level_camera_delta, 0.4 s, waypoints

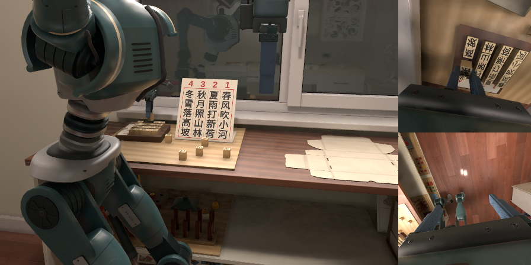R 108 86 591, 0 100 0, -17 0 -99, 110. L -221 389 1599, -8 100 1, -13 0 -99, 23. Base. Camera 478, 0 28 96, 100 0 0

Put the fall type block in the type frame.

L501517499500500500477 B501500500
